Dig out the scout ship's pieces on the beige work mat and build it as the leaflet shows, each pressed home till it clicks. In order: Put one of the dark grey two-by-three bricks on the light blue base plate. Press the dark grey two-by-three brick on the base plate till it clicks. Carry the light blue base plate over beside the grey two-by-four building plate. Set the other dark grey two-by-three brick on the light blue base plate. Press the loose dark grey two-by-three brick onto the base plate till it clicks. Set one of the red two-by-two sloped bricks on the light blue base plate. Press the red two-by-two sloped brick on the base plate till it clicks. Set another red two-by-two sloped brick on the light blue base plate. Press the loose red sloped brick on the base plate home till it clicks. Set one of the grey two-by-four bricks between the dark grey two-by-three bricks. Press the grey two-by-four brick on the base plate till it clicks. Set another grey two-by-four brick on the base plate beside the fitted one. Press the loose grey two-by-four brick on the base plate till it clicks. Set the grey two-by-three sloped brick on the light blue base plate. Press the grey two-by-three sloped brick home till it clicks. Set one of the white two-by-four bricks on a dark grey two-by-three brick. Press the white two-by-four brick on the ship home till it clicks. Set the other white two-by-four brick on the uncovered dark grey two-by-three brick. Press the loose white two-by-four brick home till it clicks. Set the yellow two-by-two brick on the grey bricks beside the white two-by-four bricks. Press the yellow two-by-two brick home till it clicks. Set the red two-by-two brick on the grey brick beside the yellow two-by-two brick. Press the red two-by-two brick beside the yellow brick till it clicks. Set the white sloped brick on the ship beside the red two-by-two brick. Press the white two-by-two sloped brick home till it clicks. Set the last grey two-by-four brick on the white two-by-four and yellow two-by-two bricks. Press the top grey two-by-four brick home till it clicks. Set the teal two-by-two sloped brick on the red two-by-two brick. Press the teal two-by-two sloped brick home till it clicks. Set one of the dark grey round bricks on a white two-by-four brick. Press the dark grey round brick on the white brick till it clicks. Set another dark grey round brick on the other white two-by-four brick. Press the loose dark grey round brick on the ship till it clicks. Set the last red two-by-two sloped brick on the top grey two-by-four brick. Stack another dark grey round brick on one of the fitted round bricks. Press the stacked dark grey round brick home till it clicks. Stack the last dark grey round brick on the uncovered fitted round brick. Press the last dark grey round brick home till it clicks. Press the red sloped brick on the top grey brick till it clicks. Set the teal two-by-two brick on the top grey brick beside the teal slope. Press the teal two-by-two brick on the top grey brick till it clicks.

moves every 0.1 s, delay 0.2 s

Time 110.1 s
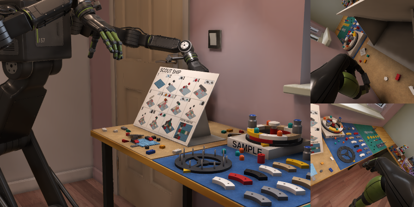C510 R459516581500600500588500453096t515488623i521606624m504606625r487607622l472604602e381498550 L551560704522598500478505597015t515474624i515432625m507455564r490457557l478459552e471502760

L477456476497508503500t501488497i501511497l500499500
L474460473497506502500t501490498i501510498m500500499
L471464469497505502500t500491498i501509498
L468470466497503503500t500494499i501506499l501500500
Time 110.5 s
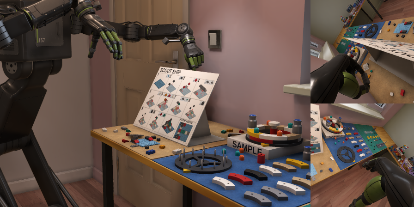C510 R459516581500600500588500453096t515488623i521606624m504606625r487607622l472604602e381498550 L542540694518598493491509599015t515473624i515432625m507455563r490457556l478458551e471496762

L467476462497501503500m500500501r500501501l501501501e503494496
L466485460497499502500m500500502e504494495
L466494457498497501500
L467505457499495501500
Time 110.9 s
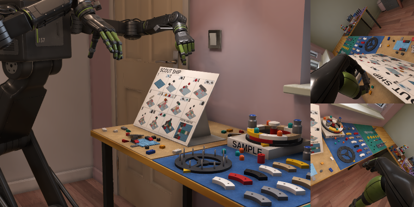C510 R459516581500600500588500453096t515488623i521606624m504606625r487607622l472604602e381498550 L529528678514598488494513599016t515474624i516431625m507455563r490457557l478458551e472493761

L468513458499493501500
L470520459499492500500
L473526461500491499500
L475531463500491499500
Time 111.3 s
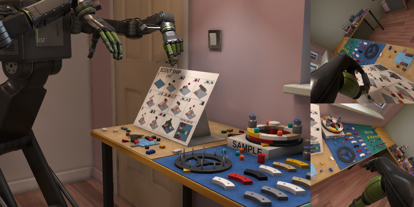C510 R459516581500600500588500453096t515488623i521606624m504606625r487607622l472604602e381498550 L515532659514598488485514598016t515474624i516431625m507455564r490458557l478459552e475495755

L477535465501491499500t501493498
L479538468501490499500
L480541470502490499500e504523468
L481543473503490499500t501492498i501508498
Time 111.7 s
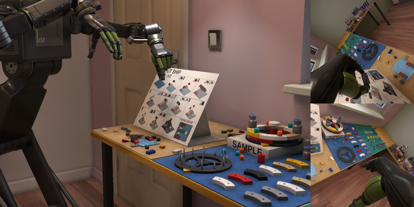C510 R459516581500600500588500453096t515488623i521606624m504606625r487607622l472604602e381498550 L506544645516598491475513596016t515474624i516431625m507455564r490458557l478459552e477500747

L482544476503490498500t501491498i501509498
L483546480503490498500t501490498i501511497m500500499r500499499l500500499
L484548483504491498500t501488497i501512497
L483549487505491497500t501487497i501513497l500499499
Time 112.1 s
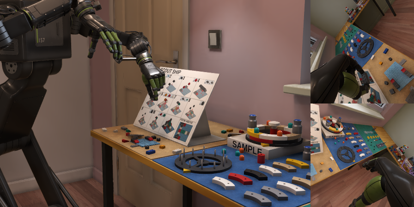C510 R459516581500600500588500453096t515488623i521606624m504606625r487607622l472604602e381498550 L497566631518598499459509591016t515474624i516432625m507455564r490458557l478459552e477515730

L481550491506491497500t501488497i501511497m500500499r500500499e486528471
L483544497506493498500t502486497i502513497e487522477
L486533501505495498500t501488497i502511497e489517485
L490520503503497499500t501489498i501510498
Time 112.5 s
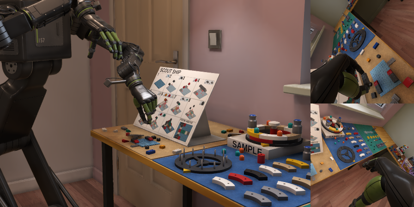C510 R459516581500600500588500453096t515488623i521606624m504606625r487607622l472604602e381498550 L490588626521597509448503585015t515474624i515432625m507455563r490457556l478458551e472527718

Lt500494499i500506499
L499500502m500500501r500500501l501501501
L500499501i501506499
Lm500500502
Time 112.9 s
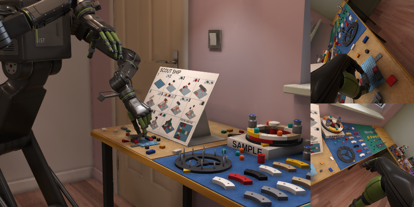C510 R459516581500600500588500453096t515488623i521606624m504606625r487607622l472604602e381498550 L487595627521597514445500583016t515474624i515431625m507455563r490457556l478458551e470530716

L499500501500501500500
L497502501500504499500
L497504501500504499500
L498506501
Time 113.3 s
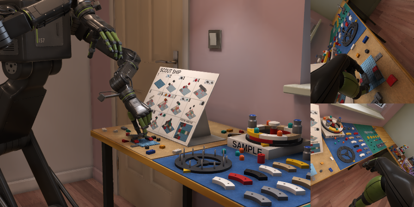C510 R459516581500600500588500453096t515488623i521606624m504606625r487607622l472604602e381499550 L486596627522597514446500584016t515474624i515431625m507455565r490457557l478459552e470531716

L499506501
L500504501
L500503501
L499503501
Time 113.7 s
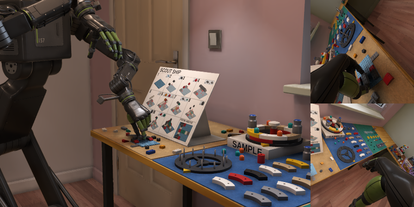C510 R459516581500600500588500453096t515488623i521606624m504606625r487607622l472604602e381499550 L486599627523596513448500586016t515474624i515431625m507455565r490457557l478459552e469532716

hold
Lr500501501l500500501
Lt501493498i501508498
Lt501494499i501507499
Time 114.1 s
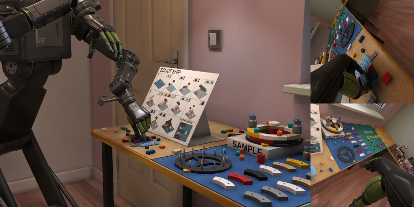C510 R459516581500600500588500453096t515488623i521606624m504606625r487607622l472604602e381499550 L486600627523596513448500586016t514474624i515431625m507455565r490457557l478459552e469532716

Lt501493498i501508498
Lt501490498i501510498m500500499r500499499l500500499
L498500502500498500500t502489497i502512497r500499498l500499499
L498499502t501490498i501510498m500500498
Lt501492498i501509498
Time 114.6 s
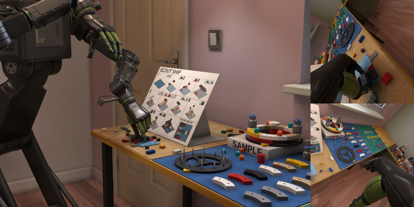C510 R459516581500600500588500453096t515488623i521606624m504606625r487607622l472604602e381499550 L486600627523596513448500585016t514474624i515432625m507455564r490458558l478459552e468532716

Lt501494499i501507498
Lm500500501
Li501506499r500500501l501501501
hold
L500499501t500494499m500500501r500501501
L501499502
hold
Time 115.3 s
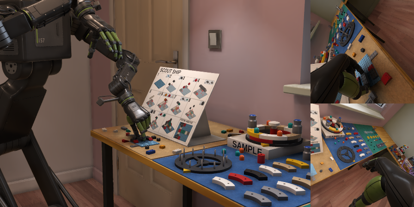C510 R459516581500600500588500453096t515488623i521606624m504606625r487607622l472604602e381499550 L485600627522596514447500585016t515474624i515431625m507455564r490457557l478459552e468532716

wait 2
Lt500497499i500503499
Lt500499500i500499500
Lt500502500i500498500
L500498501t500504500i500496500
L500496501
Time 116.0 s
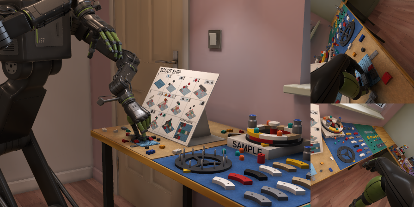C510 R459516581500600500588500453096t515488623i521606624m504606625r487607622l472604602e381499550 L486600628523596514447500585018t514475624i515430625m507455565r490458558l478459552e468532716

L500494501499500501500t500503500m500500501r500500501l500500501
L500491502496500507500m500501505r500502503l500501504
L500489503493500513500t501501500m500500506r500503504l500501503
L499491506495500513500m500500506r500503504l500500503
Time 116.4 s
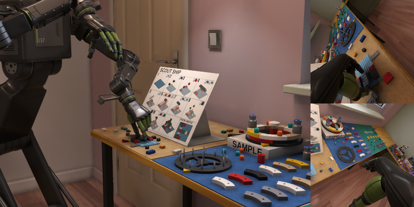C510 R459516581500600500588500453096t515488623i521606624m504606625r487607622l472604602e381499550 L486598628518598511447500585023t514479624i515427625m507455566r490458559l478459554e469531718

L496495511499499512500m500501505r500500502l500500503
L495497512501499511500m500500502r500500502l500500502
L495498512502500510500m500500502r500500502l500500502
L496498507r500500502
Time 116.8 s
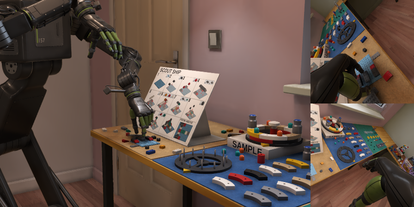C510 R459516581500600500588500453096t515488623i521606624m504606625r487607622l472604602e381499550 L484596631500600508446493584023t515479624i515427625m507456573r490460563l478460557e471528724

L498498503500500502500
L499499501r500499502l501501501
Ll501501501
hold
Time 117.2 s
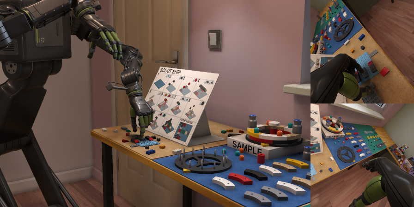C510 R459516581500600500588500453096t515488623i521606624m504606625r487607622l472604602e381499550 L483595633494599508447490584023t515479624i515427625m507456574r490460565l478460559e471527725

hold
L499502501498500498500
L499505502496500497500e498502505
L498510504
L497513506
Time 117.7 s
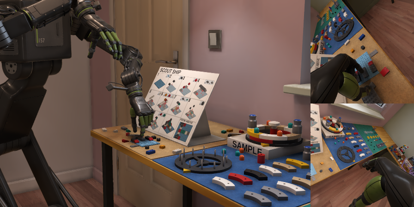C510 R459516581500600500588500453096t515488623i521606624m504606625r487607622l472604602e381498550 L483596633496600507447492584023t515479624i515427625m507456574r490460566l479461559e471528726

L497516508
L498518509
L500518510i501499501
L502516511i501499502
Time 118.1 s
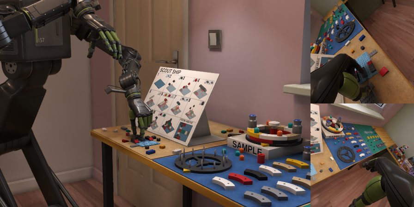C510 R459516581500600500588499453096t515488623i521606624m504606625r487607622l472604602e381498550 L483597633499600502447498585023t515479624i515428624m507456574r490460566l479461559e470529728

L501509507
L499501502m500501501
L498496500i499499501
L498492500
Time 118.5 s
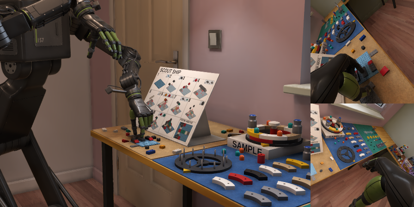C510 R459516581500600500588500453096t515488623i521606624m504606625r487607622l472604602e381499550 L483597633498600502447497585023t515479624i516427626m507456574r490460566l479461559e470529727

L498492500
L499495501500500500500i500500499
L499498501
hold
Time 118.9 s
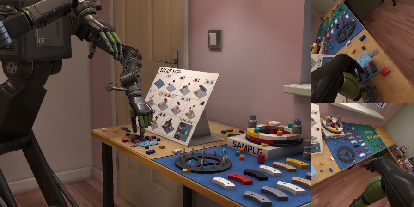C510 R459516581500600500588500453096t515488623i521606624m504606625r487607622l472604602e381498550 L483595633497600505447494584023t515479624i515426626m507457575r490460566l479461559e471528727

hold
hold
L507494502500502496500t500496500i500505500
L515486505500504493500
L523473510500506492500t500496500
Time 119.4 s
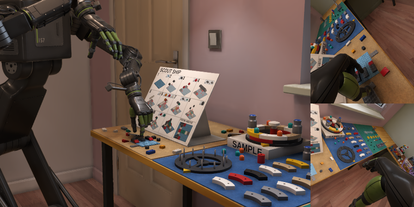C510 R459516581500600500588500453096t515488623i521606624m504606625r487607622l472604602e381498550 L483595633498600505447495585023t515479624i515427625m507457575r490460566l479461559e471527727

L527462514500506492500t500497500i500505500e512474516
L527455515499505494500t500497500e512470518
L524453516499503496500t500499500i500502500e510471518
L522452516499502498500t500494499i501506499m500500498r500500499l500500499
